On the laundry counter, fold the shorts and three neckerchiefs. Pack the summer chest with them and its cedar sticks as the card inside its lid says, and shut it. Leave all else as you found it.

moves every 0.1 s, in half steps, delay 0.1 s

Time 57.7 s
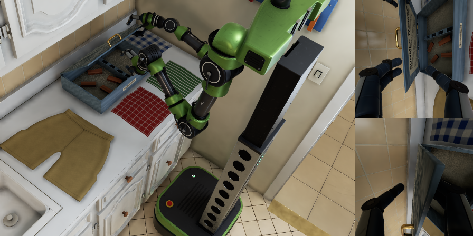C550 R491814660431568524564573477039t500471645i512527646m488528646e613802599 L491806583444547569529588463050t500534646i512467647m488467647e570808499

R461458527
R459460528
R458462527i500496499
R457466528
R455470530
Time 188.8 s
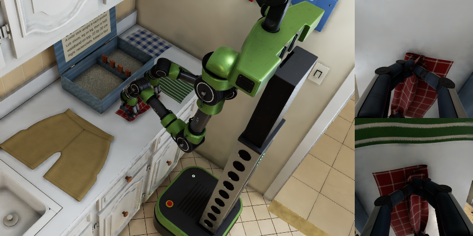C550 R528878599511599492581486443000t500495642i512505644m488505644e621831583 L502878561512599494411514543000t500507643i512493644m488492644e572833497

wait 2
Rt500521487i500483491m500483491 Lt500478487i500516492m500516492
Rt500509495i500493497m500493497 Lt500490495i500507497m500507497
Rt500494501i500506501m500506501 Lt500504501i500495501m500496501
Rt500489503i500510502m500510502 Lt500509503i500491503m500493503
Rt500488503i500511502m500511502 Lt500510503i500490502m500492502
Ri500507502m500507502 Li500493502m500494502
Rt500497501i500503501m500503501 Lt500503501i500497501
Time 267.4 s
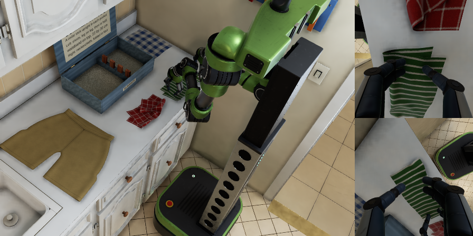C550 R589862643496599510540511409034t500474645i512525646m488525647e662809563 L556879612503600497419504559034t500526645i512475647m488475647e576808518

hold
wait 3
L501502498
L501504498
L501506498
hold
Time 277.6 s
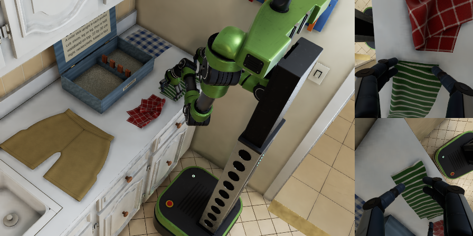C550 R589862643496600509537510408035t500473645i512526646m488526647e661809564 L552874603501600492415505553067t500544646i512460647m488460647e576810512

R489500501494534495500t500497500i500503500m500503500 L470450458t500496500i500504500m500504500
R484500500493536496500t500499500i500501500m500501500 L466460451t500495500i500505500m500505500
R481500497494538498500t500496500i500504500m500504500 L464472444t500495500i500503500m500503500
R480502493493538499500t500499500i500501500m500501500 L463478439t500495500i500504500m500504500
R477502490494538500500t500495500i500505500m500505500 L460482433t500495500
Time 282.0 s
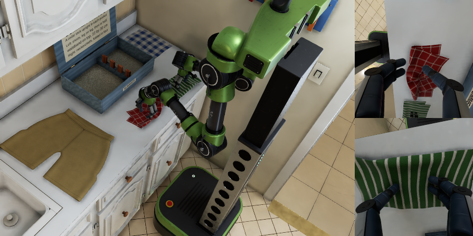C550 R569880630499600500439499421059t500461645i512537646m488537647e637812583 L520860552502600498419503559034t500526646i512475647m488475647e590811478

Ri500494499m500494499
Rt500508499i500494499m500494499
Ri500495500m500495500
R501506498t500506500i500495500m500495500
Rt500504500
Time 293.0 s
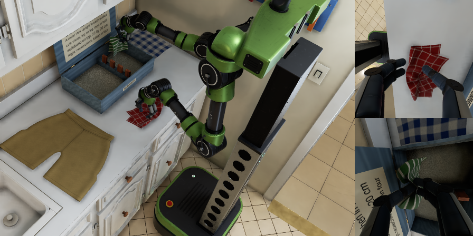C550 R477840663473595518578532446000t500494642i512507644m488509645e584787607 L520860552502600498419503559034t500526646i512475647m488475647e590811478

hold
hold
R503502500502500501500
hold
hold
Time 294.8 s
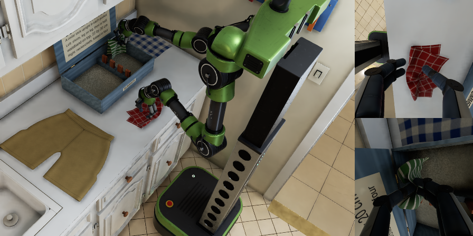C550 R475848667472594520578535447000t500494642i512507644m488509645e579781611 L520860552502600498419503559034t500526646i512475647m488475647e590811478

R500538506
R507538498
R515536492
R522536484
R527536481
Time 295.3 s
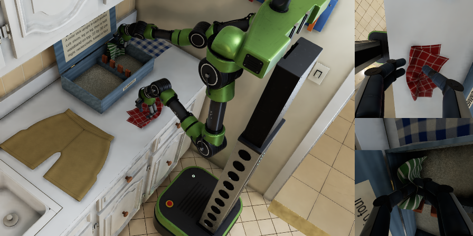C550 R475856667470593520577536447000t500494642i512507644m488509645e578779611 L520860552502600498419503559034t500526646i512475647m488475647e590811478

R527534481501500498500
R529536483
R527534481
R527536481500502497500
R527534481
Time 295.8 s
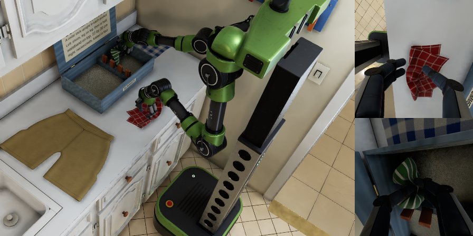C550 R481864663471593521577535447000t500494642i512507644m488508645e583785608 L520860552503600498419503559034t500526646i512475647m488475647e590811478

R527532481
R527532481501500498500
R530530481503500497500
R530528481503500497500
R531528480501502496500
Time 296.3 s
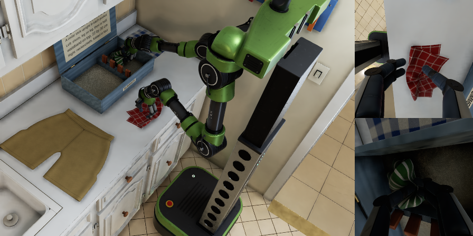C550 R487871659473594521578534447000t500494642i512507644m488509645e588790605 L520860552503600498419503559034t500526646i512475647m488475647e590811478

R531526480501502496500
R527522481
R523518486503500497500
R514510491
hold
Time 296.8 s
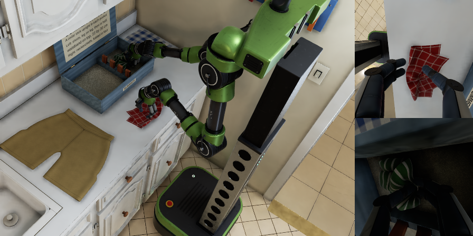C550 R492876656476594523578533447000t500494642i512507644m488508645e592795602 L520860552503600498419503559034t500526646i512475647m488475647e590811478

hold
hold
hold
R504502498t500515492i500488494m500486493
R507504495t500505498i500496498m500494497
R511504494t500492503i500507502m500505501
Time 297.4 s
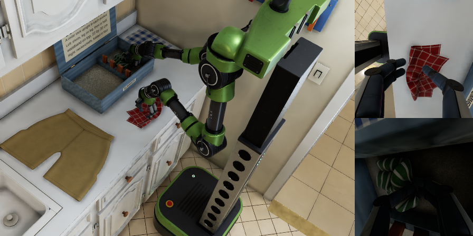C550 R493876655476594523578533447000t500494642i512507644m488509645e593795602 L520860552503600498419503559034t500526646i512475647m488475647e590811478

R512502492t500488504i500509503m500508502
R512500492t500483504i500514503m500513502
R512498492t500491502i500507501m500507501
R512494492t500492500i500507500m500508500
R512492492t500497500i500503500m500503500
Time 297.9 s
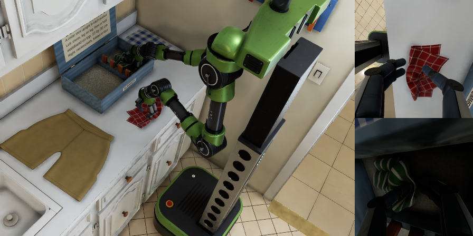C550 R495876654476594523578533447023t500479646i512519647m488519647e596798600 L520860552503600498419503559034t500526646i512475647m488475647e590811478

R512486492t500495500i500506500m500506500
R511480494m500504500
R510474495496500499500
R507470495491500498500
R504458498489498498500
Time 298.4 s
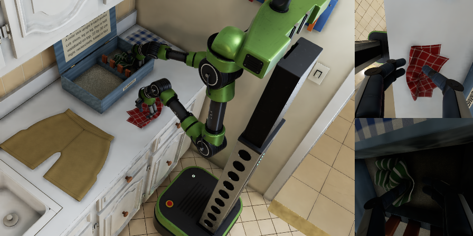C550 R497871653477595521578531446033t500474646i512525647m488525647e600800599 L520860552503600498419503559034t500526646i512475647m488475647e590811478

R504450498488498495500
R503442497490498494500
R501438498492498493500
R500438500494498495500
R499440502495500493500
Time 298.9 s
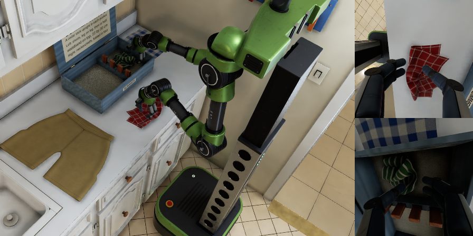C550 R498859652480597514580524445033t500474646i512525647m488525647e601800599 L520860552503600498419503559034t500526646i512475647m488475647e590811478

R496450502497500495500
R496460502497500495500
R499476502
hold
hold
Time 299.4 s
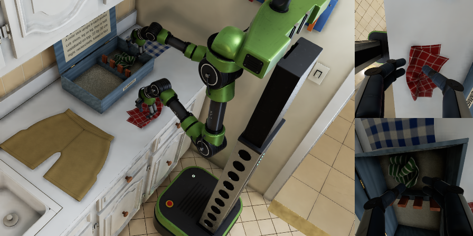C550 R497851653483598512581520445033t500474646i512525647m488525647e599799600 L520860552503600498419503559034t500526646i512475647m488475647e590811478

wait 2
R500500500 L501500498
Re500508500 Le500508500
Re500516500 Le500516500
Re501526498 Le499526502
Re501530498 Le497530503
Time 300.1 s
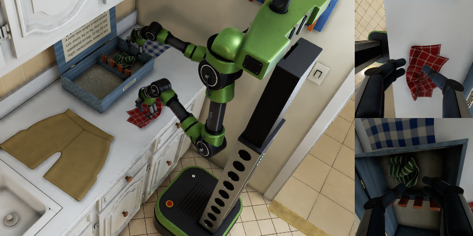C550 R497851653483598512581521445033t500474646i512525647m488525647e599801600 L520860552502600498419503559034t500526646i512475647m488475647e589813478

Re500536500 Le497536503
R501498498e500540500 L503498500501500498500e496540505
Re497544500 Le495546506
Re496546502 L501500498e493550508
Re495548503 Le492552509
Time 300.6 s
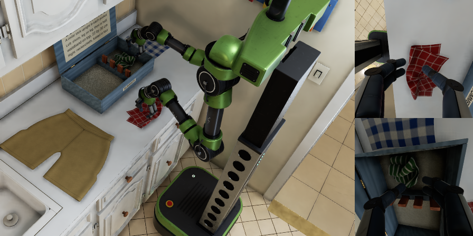C550 R497851653483598512581521445033t500474646i512525647m488525647e598810601 L520860552503600499419503559034t500526646i512475647m488475647e589822479

Re495548503 Le491554511
Re492546503 Le488554514
Re492546503 Le487554515
Re492546503 Le487556515
Re490544505 Le486554517
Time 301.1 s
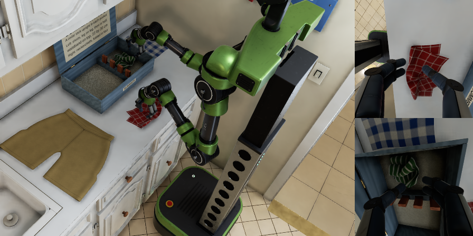C550 R497851653483598512581521445033t500474646i512525647m488525647e597820601 L520860552503600499419503559034t500526646i512475647m488475647e586834482

R501502498e490540505 Le486550517
Re492536503 Le487544515
Re492530503 Le488538514
Re493526502 Le489532512
L503504500
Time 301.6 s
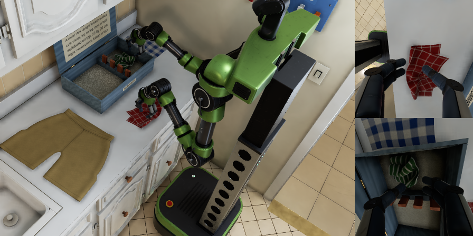C550 R497851653483598512581521445033t500474646i512525647m488525647e595828602 L520860552503600499419503559034t500526646i512475647m488475647e583844485

R503502500e499514502 Le495518506
hold
L501502498
hold
hold
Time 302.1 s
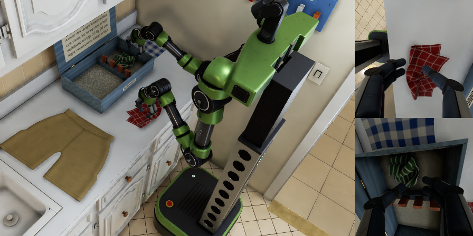C550 R497851653483598512581520445033t500474646i512525647m488525647e594829603 L520860552503600498419504559034t500526646i512475647m488475647e583846486

hold
R503502503t500499500 L497492516500500503500
R505502507498502499500i500501500m500501500 L490480536502500507500t500501500i500499500
R505504512498504499500 L480464565502500510500
R505504518497506497500t500498500i500502500m500502500 L476454585504500511500
R508504521497506497500 L474450600505500510500
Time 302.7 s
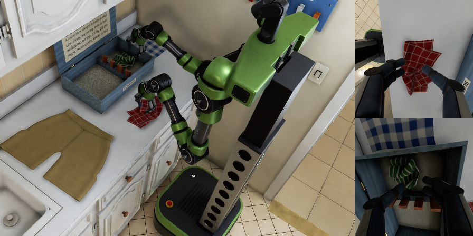C550 R497851655485598511580519443035t500473646i512526647m488526647e594829604 L517855561498600499419499559035t500527646i512475647m488475647e576846494

R507504522495506496500 L476450604508500509500i500499500m500499500
R508506521495504496500 L476452606509502505500
R508504521495504496500t500499500i500501500m500501500 L475456608510502504500t500501500i500499500
R508504518498504496500 L473462609511502502500m500499500
R507502514 L472470611513502501500i500499500m500499500
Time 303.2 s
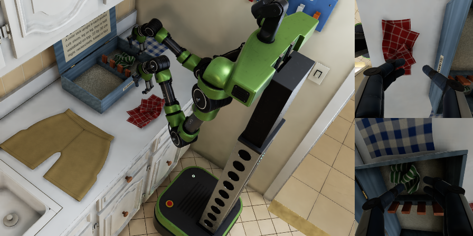C550 R499852660488599509578515440039t500471646i512528647m488527647e592827606 L511844585494600505420492559036t500527646i512474647m488474647e564842513

L471478612513502501500
R502500501500502500500 L471484612513504501500t500501500i500499500m500499500
L469488614511504499500
L468492616513506498500i500499500m500499500
L464498614511504499500
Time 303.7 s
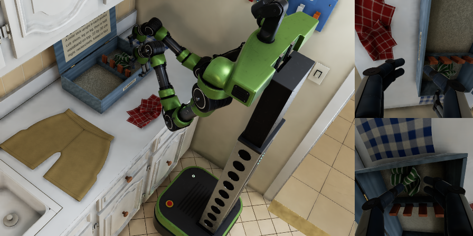C550 R499852661489599509578514439039t500471646i512528647m488528647e592826607 L504840611495599513421488560038t500528646i512473647m488473647e556835530

L461506612510504498500
L456514608508502499500
L450522605
L444536597
L442548585
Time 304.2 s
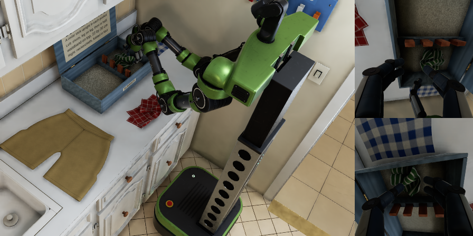C550 R499852661489599509578514439039t500471646i512528647m488528647e592826607 L493844635497598518422487561039t500528646i512472647m488472647e548823545

L449554561
L460550539502500501500
L477534520
hold
hold
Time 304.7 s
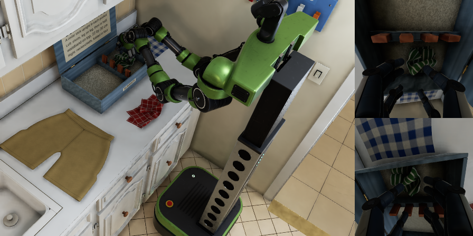C550 R499852661489599509578514439039t500471646i512528647m488528647e592826607 L485852645497598518422486561039t500528646i512472647m488472647e544816550

L500502497
hold
L501498496
L505488483499498502500
L512474465497496500500i500501500m500501500
L521462439494496500500
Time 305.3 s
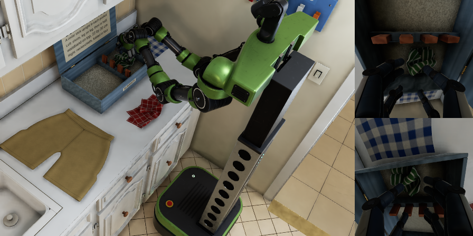C550 R499852661489599509578514439039t500471646i512528647m488528647e592826607 L486850642496598518422486560039t500528646i512472647m488472647e544818549

L530458414493496502500t500498500
L536460398492496501500t500499500i500501500m500501500
L541470390492496501500
R497502500499506502500 L539480385491496498500
R492502501495514503500t500501500 L533492383490498496500t500499500i500501500m500501500
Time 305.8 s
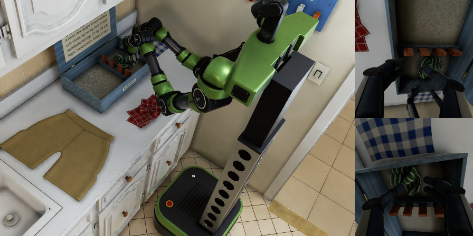C550 R499852661489599509577514438039t500471646i512528647m488528647e592826607 L493843621495599513420488559037t500527646i512474647m488474647e550829538

R485502502492524506500 L526500382488498495500
R479504503491532508500i500499500m500499500 L519506381487498497500
R475504505489538509500 L515508380487498497500
R473504503489540509500t500501500 L513510379488498495500
R472508505489540512500 L516514378488498495500
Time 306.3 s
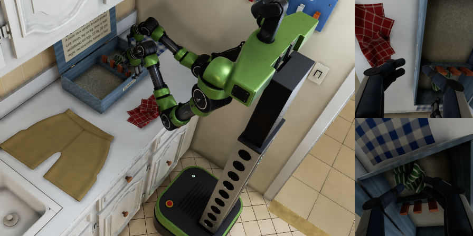C550 R494853662485599504560513421038t500472646i512527647m488527647e588823608 L497843595497600505419495558035t500526646i512474647m488474647e555837524

R470510503489540512500t500502500i500499500m500499500 L518516380491496495500
R469512505489540512500t500501500 L522518381493496496500
R469512505492540512500t500502500i500498500m500499500 L525520381494496498500
R469516505492540512500t500500499m500499500 L531526383495496496500
R469520505494540513500t500502500m500499500 L535530390495494496500
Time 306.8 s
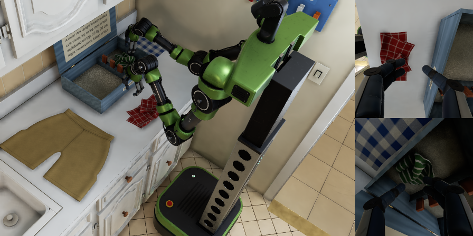C550 R487856663477597503532510406034t500474646i512526647m488526647e582818609 L502847569500600500417499556035t500526646i512474647m488474647e563843508

R471524506494540513500t500500499m500499500 L534528410
R472530505494538513500t500500501i500499500 L528522432497496497500
R475534505495540512500m500499500 L519514460
R476538503495538512500t500500501
R480536501496534510500t500501500m500499500
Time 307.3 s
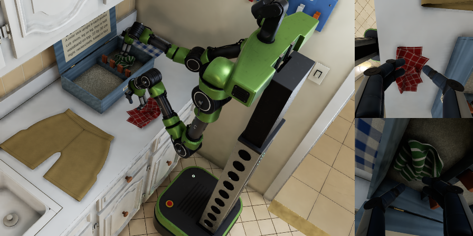C550 R480862664469595506501507400033t500474646i512524647m488525647e577813609 L507851555501600499415502553035t500526646i512474647m488474647e571846498

R486532501498526509500 L501502498
R493526499
R497522500
R496524502500502500500
R493528502
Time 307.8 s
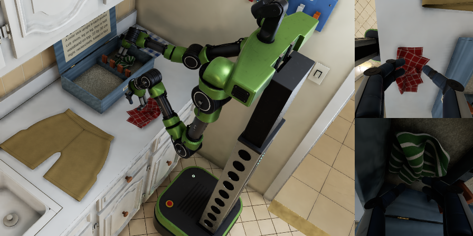C550 R478868665466594509489506401032t500475646i512524647m488524647e574809609 L507851555502600499415502553035t500526646i512474647m488474647e571846498

R492534503
R492534503
R493528502
R496522502
hold
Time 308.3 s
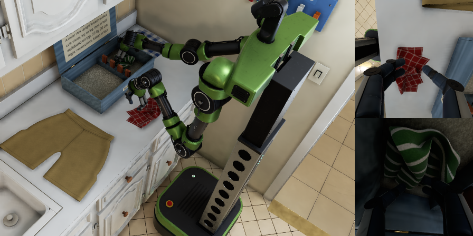C550 R476875665467594509489505401032t500475646i512524647m488524647e570803611 L507851555502600499415502553035t500526646i512474647m488474647e571846498

R500506500
hold
hold
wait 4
L504502498
hold
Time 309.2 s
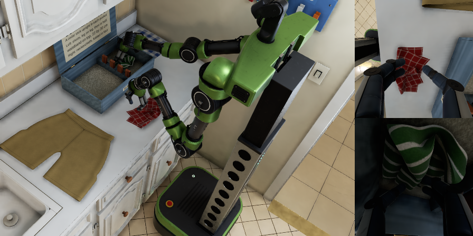C550 R475875665467594509489505401032t500475646i512524647m488524647e569802611 L507851555502600499415502553035t500526646i512474647m488474647e571846498

hold
hold
R504504498497500497500
R505506497492500493500
R505508497
R505508497
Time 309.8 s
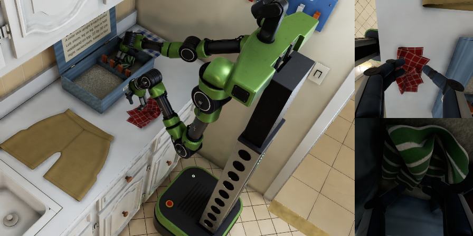C550 R476876665469595506489503401032t500475646i512524647m488524647e567797612 L507851555502600499415502553035t500526646i512474647m488474647e572846497

hold
hold
R504502498t500501500i500499500m500499500
Rt500507498i500495499m500495499
Rt500513496i500491498m500491498
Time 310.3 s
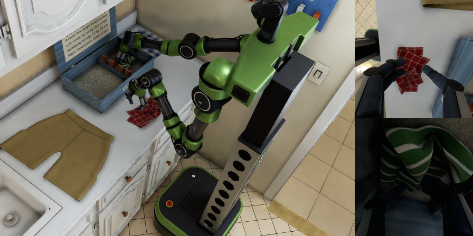C550 R476877665469595506489502401029t500476646i512523647m488523647e567797612 L507851555502600499415502553035t500526646i512474647m488474647e572846497

Rt500515495i500488497m500488497
Rt500512496i500489497m500490497
Rm500492498
Ri500496499
Rt500501501i500498500m500498500
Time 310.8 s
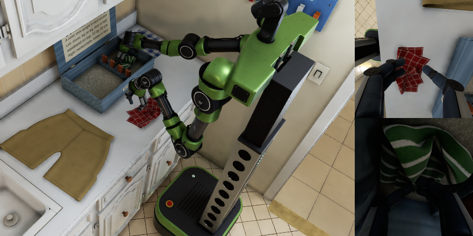C550 R476877665470595506489502401001t500492640i512510643m488510643e567797612 L507851555502600499415502553035t500526646i512474647m488474647e572846497

Rt500501501m500499501
Rt500505499i500495499m500496499
Rt500506498i500495499m500495499
Rt500506498i500494499m500494499
Rt500506498m500495499
Rt500506498i500494499m500495499
Ri500494498m500495498
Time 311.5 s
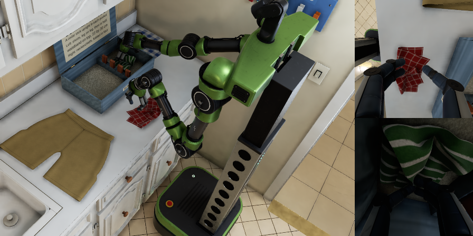C550 R476877665469595506489503401000t500495641i512507644m488506644e567797612 L507851555502600499415502553035t500526646i512474647m488474647e572846497

Rt500507497i500493498m500495498
Rm500495498
hold
Ri500493497m500495498
hold
Rt500508497
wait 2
R501502493495504503500t500511494i500489495m500492496
R503498487492508506500t500512493i500488495m500491496
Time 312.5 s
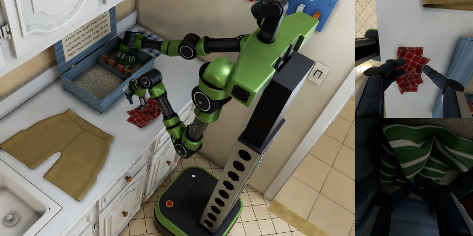C550 R476877665469595505489502401000t500496642i512507644m488505644e567797612 L507851555502600499415502553035t500526646i512474647m488474647e572846497

R510480482493504508500
R520456480498498506500t500512494
R524434484503492503500 L503500500
R524418491508486499500i500488495
R520416496515482495500m500492497
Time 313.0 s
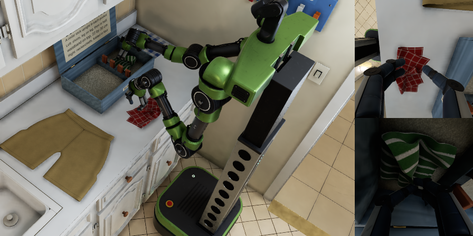C550 R479867662466594504491501400000t500497642i512507645m488503643e576812608 L508851555502600499415502553035t500526646i512474647m488474647e571846498

R514422493521478489500
R511432488524478484500
R509440484526478483500t500512493m500492496
R510444482526480480500i500487495
R513446482526480480500
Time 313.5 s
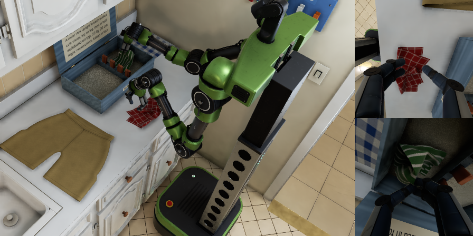C550 R482852660475596516508518402000t500497642i512507645m488502644e578815604 L507851555502600499415502553035t500526646i512474647m488474647e571846498

R513444482527480478500
R516440482527480478500t500513493
R519432485527482481500
R525424490526482483500m500492496
R531418492523480486500
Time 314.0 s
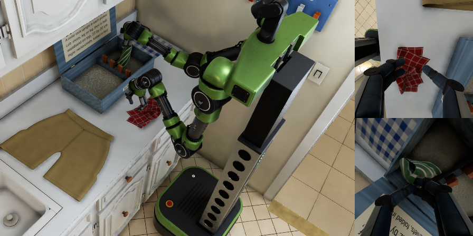C550 R486837657486594532526535410000t500496642i512506645m488502643e577817600 L507851555502600499415502553035t500526646i512474647m488474647e571846498

R536414492519478490500
R542414486514476496500
R545416479511472502500
R548418470508470507500
R550422467508470509500
